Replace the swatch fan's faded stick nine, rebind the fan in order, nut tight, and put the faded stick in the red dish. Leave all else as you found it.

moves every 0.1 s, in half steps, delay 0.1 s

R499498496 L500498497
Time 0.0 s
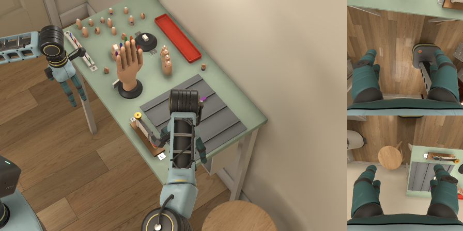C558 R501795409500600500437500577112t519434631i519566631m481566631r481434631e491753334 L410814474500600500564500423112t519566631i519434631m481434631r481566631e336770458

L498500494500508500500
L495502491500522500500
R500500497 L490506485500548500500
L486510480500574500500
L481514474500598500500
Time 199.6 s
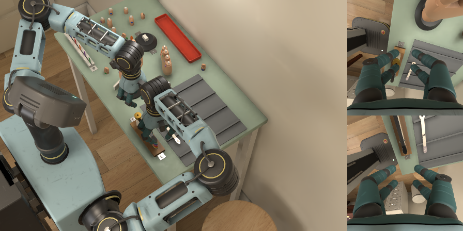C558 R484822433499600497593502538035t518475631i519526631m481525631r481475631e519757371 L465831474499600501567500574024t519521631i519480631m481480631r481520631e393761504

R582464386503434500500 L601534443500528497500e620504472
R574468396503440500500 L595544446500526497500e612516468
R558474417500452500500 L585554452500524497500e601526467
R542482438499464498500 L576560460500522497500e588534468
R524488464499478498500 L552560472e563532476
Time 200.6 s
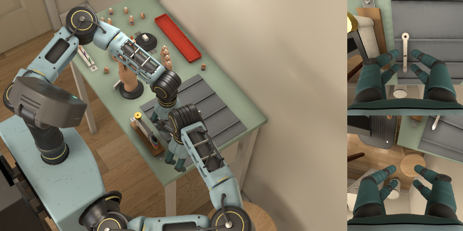C558 R502814410500600500564500577035t518475631i519526631m481525631r481475631e527759337 L490848461500600501583500556024t519521631i519480631m481480631r481520631e427766495

hold
hold
hold
L497500500
hold
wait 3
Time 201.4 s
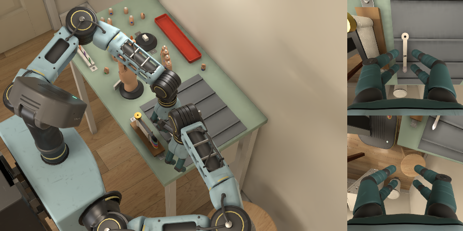C558 R502814410500600500564500577035t518475631i519526631m481525631r481475631e527759337 L490848461501600500583499556024t519521631i519480631m481480631r481520631e426766495

R497500500 L497498500
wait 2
L497512500
L498524501
L498536501500498500500
R498498501 L498542501
L497538500
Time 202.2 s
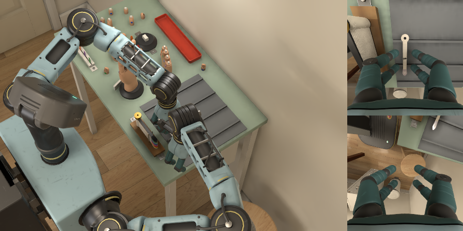C558 R502814410500600500564500577035t518475631i519526631m481525631r481475631e527760338 L490853461500600500582500557024t519521631i519480631m481480631r481520631e427769495

L497532500
L497520500
Lt500495500i500504500m500505500r500494500
hold
L499500498t500495500i500504500m500505500r500494500
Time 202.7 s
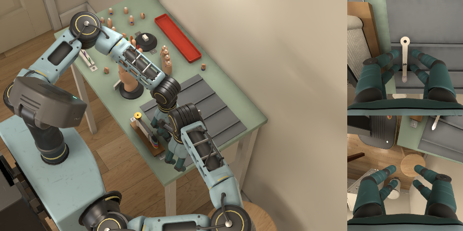C558 R502814410500600500564500577035t518475631i519526631m481525631r481475631e527759338 L490857461501600500582500557020t519518631i519482631m481481631r481518631e428771495

Lt500495500i500504500m500505500r500494500
Lt500495500i500504500m500505500r500494500
Lt500495500i500504500m500505500r500494500
Lt500495500i500504500m500505500r500494499
Lt500497500i500502500m500500499r500499499
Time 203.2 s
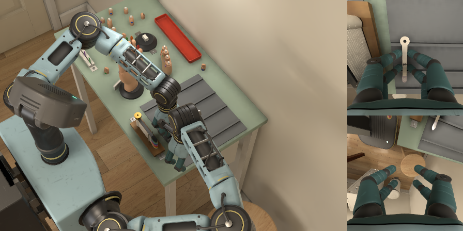C558 R502814410500600500564500577035t518475631i519526631m481525631r481475631e527759338 L490857461501600500582500557008t519511631i519487631m481487631r481511632e428771495

Lt500497498i500505498m500506497r500494497
Lt500498498r500493497
hold
Lr500494498
hold
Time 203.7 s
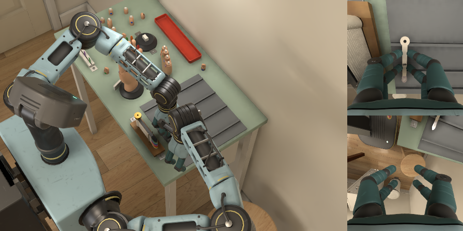C558 R502814410500600500564500577035t518475631i519526631m481525631r481475631e527759338 L490857461501600500582500557007t519511631i519488631m481488631r481510631e428771495

hold
L497486500
L497470500
L497444500e488468502
L498422501
L497396503
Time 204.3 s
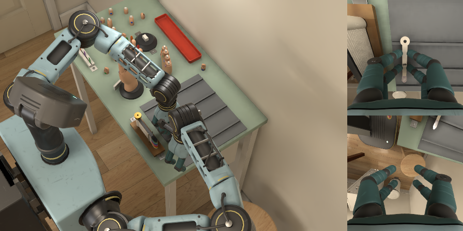C558 R502814410500600500564500577035t518475631i519526631m481525631r481475631e527759338 L490852461501600500582499557007t519511631i519488631m481488631r481510631e426767495

L497378505
L496366508500498500500e473444499
L495362510e475442495
L495360510
L495360510
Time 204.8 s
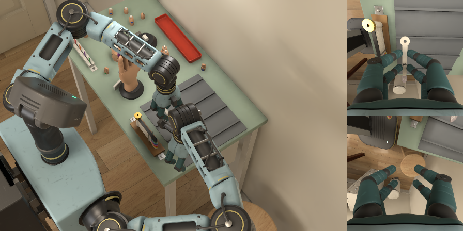C558 R502814410500600500564500577035t518475631i519526631m481525631r481475631e527759338 L489827463501600500582499557007t519511631i519488631m481488631r481510631e420756495

L496358508501498502500
L496358511e489452483
L494360515501496502500e489452481
L493366526498496501500e487456482
L487386553498492501500e479470491
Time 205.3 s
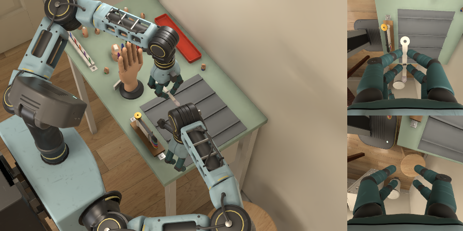C558 R502814410500600500564500577035t518475631i519526631m481525631r481475631e527759338 L489799466501600501581499559007t519511631i519488631m481488631r481510631e417747493

L482410584500486500500e473484502
R497500500 L476440612500482500500e468496511
L475460626500480500500e469504516
L473472633501480502500e473508515
L473476630501480502500e481510511
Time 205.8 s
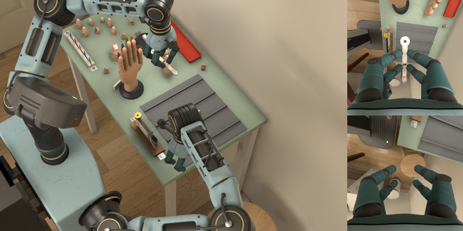C558 R502814410500600500564500577035t518475631i519526631m481525631r481475631e527759338 L486784481501600499576500565007t519511631i519488631m481488631r481510631e411745494

L476480617503480500500e488508507
L479482602503482500500e494506505
L483486579503486500500
L488490557
L493494532
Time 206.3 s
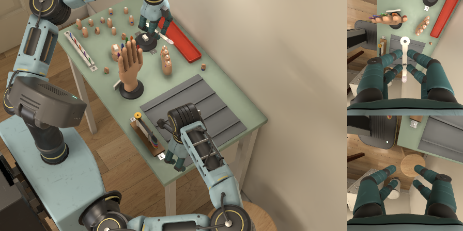C558 R501814410500600500564500577035t518475631i519526631m481525631r481475631e527759338 L481780504501600500567500574007t519511631i519488631m481488631r481510631e408747496

L496498514
L497498503500498500500
hold
hold
L499500498
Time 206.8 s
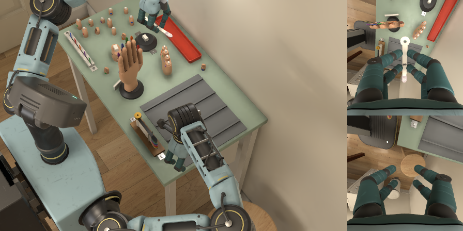C558 R501814410500600500564500577035t518475631i519526631m481525631r481475631e527759338 L481779509501600500565500576007t519511631i519488631m481488631r481510631e408747496

hold
hold
B500502499
B501509495
B503520490
B504531485
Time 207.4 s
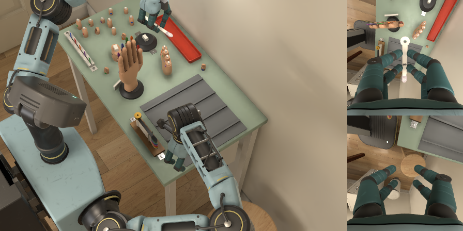C558 R501814411500600500565500576035t518475631i519526631m481525631r481475631e524759339 L481779510500600500566500575007t519511631i519488631m481488631r481510631e408747499

B506541480
B507549476
B508556472
B509561470
B510565468
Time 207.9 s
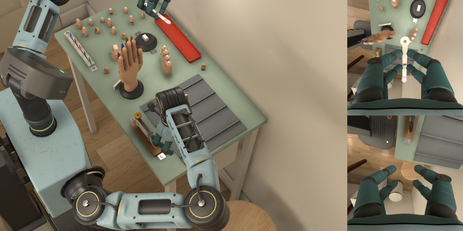C558 R491814427500600500572500570035t518475631i519526631m481525631r481475631e509759353 L480779527500600500572500569007t519511631i519488631m481488631r481510631e407747522

B510567467
B510567467
B510565468
B510561469
B509556471
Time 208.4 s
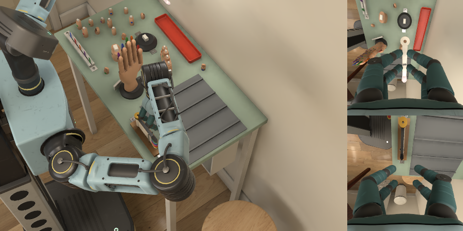C558 R482814446500600500578500562035t518475631i519526631m481525631r481475631e494759368 L482779548500600500579500561007t519511631i519488631m481488631r481510631e408747546

B507550475
B506542480
L498496494502500499500 B504532484
B503521489
B501511494
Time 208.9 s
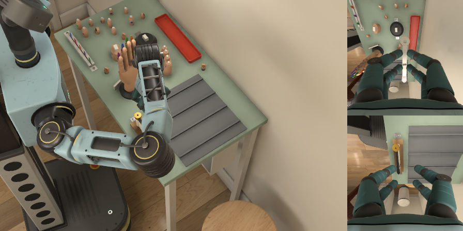C558 R477814461500600500583500556035t518475631i519526631m481525631r481475631e482759383 L484779562501600499584500555007t519511631i519488631m481488631r481510631e411747568

hold
hold
hold
hold
hold
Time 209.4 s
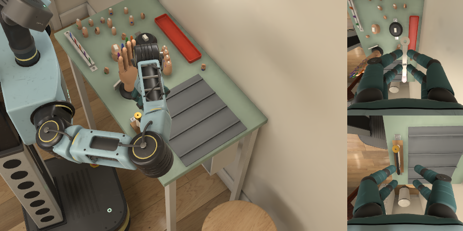C558 R477814461500600500583500555035t518475631i519526631m481525631r481475631e480759385 L485779562501600500584499554007t519511631i519488631m481488631r481510631e411747570

hold
hold
L500512500
L504528502502500499500
L509554508
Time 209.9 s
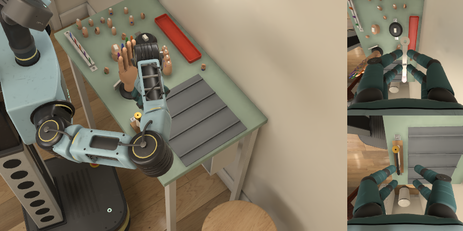C558 R477814461500600500583500555035t518475631i519526631m481525631r481475631e480759385 L485781562501600500584499554007t519511631i519488631m481488631r481510631e411748571

L515576511502500496500
L517600514503500495500
L521618516505498493500e500540518
L523630518505498493500e503542516
L524634519505498493500e507542512
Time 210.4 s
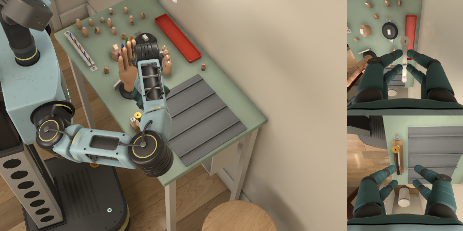C558 R477814461500600500583500555035t518475631i519526631m481525631r481475631e480759385 L489801565504600502583496555007t519511631i519488631m481488631r481510631e412755574

L524636519505500493500
L524636519505500493500
L521632519505500493500
L517624514
L511612509503498495500e517540499
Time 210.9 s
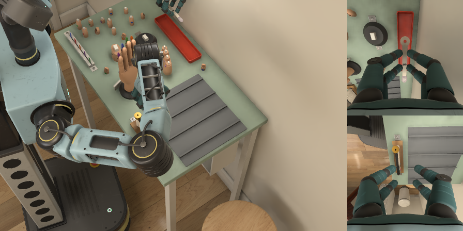C558 R477814461500600500583500555035t518475631i519526631m481525631r481475631e480759385 L494828569507600505583491555007t519511631i519488631m481488631r481510631e414765576

L507598505
L501576502
L500556500
L497532500
L499514498
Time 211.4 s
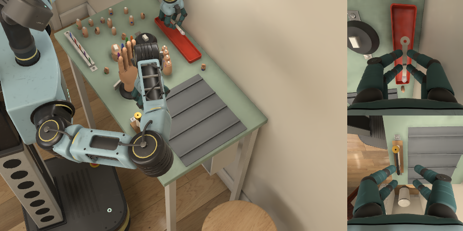C558 R477814461500600500583500555035t518475631i519526631m481525631r481475631e480759385 L495843570508599506583490555007t519511631i519488631m481488631r481510631e416770575

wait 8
L497498497
hold
hold
hold
L499514498500502500500
L499528498
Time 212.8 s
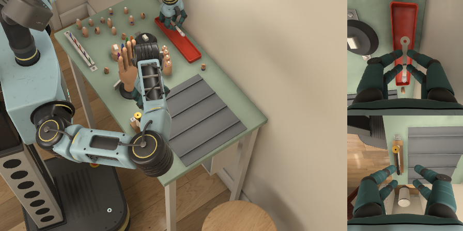C558 R477814461500600500583500555035t518475631i519526631m481525631r481475631e480759385 L495844570509599506583489555007t519511631i519488631m481488631r481510631e416771575

L500542497500504500500
L500542497
L499540498
L499534498
L497530500
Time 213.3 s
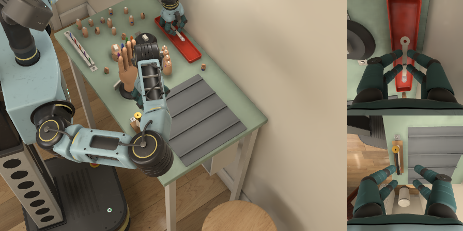C558 R477814461500600500583500555035t518475631i519526631m481525631r481475631e480759385 L496851570509599506584490554007t519511631i519488631m481488631r481510631e418774575

L497526500
L497518500
Lt500499500m500504499r500496499
L499502498i500501500m500501500r500499500
Lt500501500i500499500m500499500r500501500
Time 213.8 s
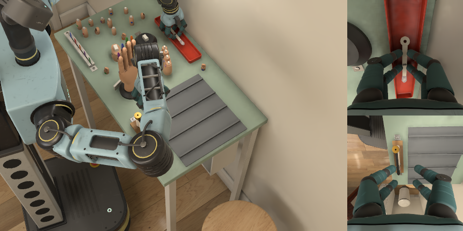C558 R477814461500600500583500555035t518475631i519526631m481525631r481475631e480759385 L496856570509599506584489554007t519511631i519488631m481487631r481510632e418777575

Lt500503500i500496500m500497500r500503500
Lm500497500
Lm500497500
Li500500499
Lt500501500i500501500
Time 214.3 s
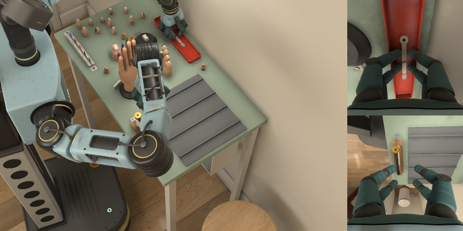C558 R477814461500600500583500555035t518475631i519526631m481525631r481475631e480759385 L496857570509599506584489554012t519513631i519485631m481485631r481513632e418777575

Lt500502500m500498500r500501500
Li500500501
hold
Lm500498500
hold
Lm500497501
Lm500497501
L499492498
L499478498r500501500e503486497
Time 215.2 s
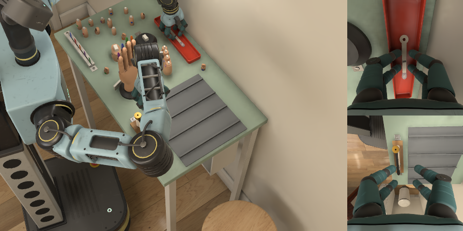C558 R477814461500600500583500555035t518475631i519526631m481525631r481475631e480759385 L496856570509599506584489554013t519514631i519485631m481484630r481513631e418777575

L499460498m500497501
L497446500m500501500r500503500
L495434497t500512500i500488500m500491500r500514500
L489424493t500522501i500478500m500481500r500523500
L483416489t500520500
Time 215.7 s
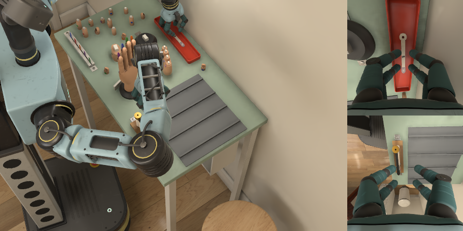C558 R477814461500600500583500555035t518475631i519526631m481525631r481475631e480760385 L495849570509599506584489554018t519518631i519483631m481481631r481517632e417773575

L476406484t500517499e472458510
L469404479t500510499e469456510
L464404476t500502500
L465414477t500498501
L472430482
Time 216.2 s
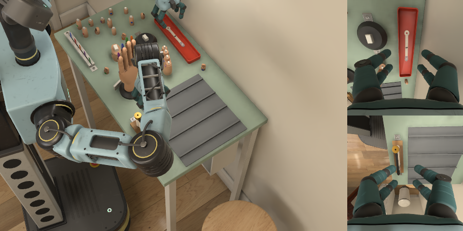C558 R477814461500600500583500555035t518475631i519526631m481525631r481475631e480759385 L490829566510599506583489554060t519540631i519464631m481463631r481537632e410764578

L481452487t500498500
hold
hold
L497496497
hold
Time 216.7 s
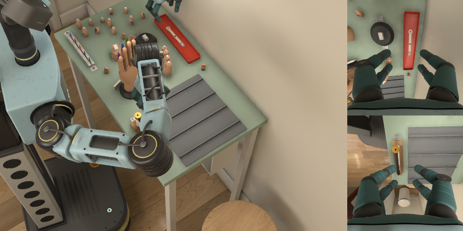C558 R477814461500600500583500555035t518475631i519526631m481525631r481475631e480759385 L487822564509599506584489554057t519537631i519464631m481463631r481537631e408762579

hold
hold
hold
hold
hold
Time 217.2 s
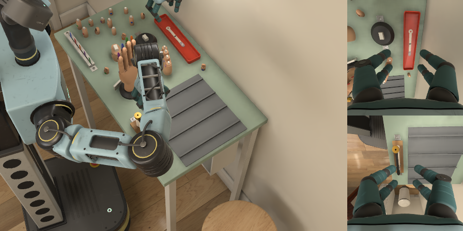C558 R477814461500600500583500555035t518475631i519526631m481525631r481475631e480759385 L487822564509599506584489554057t519537631i519464631m481463631r481537631e408762579

hold
hold
hold
hold
hold
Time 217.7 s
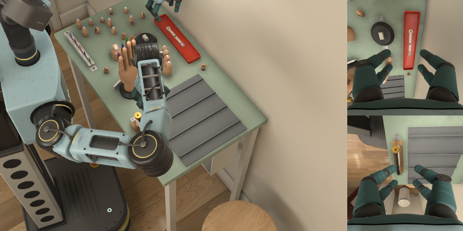C558 R477814461500600500583500555035t518475631i519526631m481525631r481475631e480759385 L487822564509599506584489554057t519537631i519464631m481463631r481537631e408762579

done
